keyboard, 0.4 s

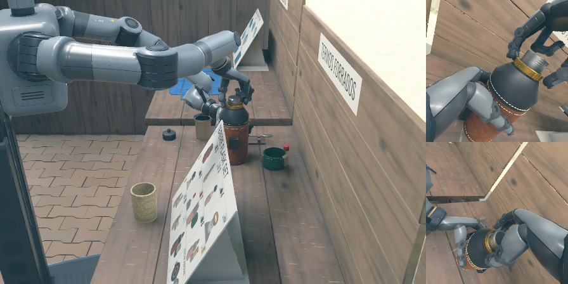R 66 532 1330, -1 100 -2, 86 2 51, 64, tips 17 7 123, 27 87 125, 6 87 124, -13 40 66. L 67 638 1336, 19 37 -91, -98 0 -20, 96, tips 17 12 122, 29 -105 124, 6 -100 126, -17 -97 122. Base. Camera 750, 0 46 89, 100 1 0

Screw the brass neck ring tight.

R> r1 q8 x11 thumb 0 1 0 index -1 -7 0 middle 0 -8 0 L> x13 index 1 -1 0 ring -1 0 0
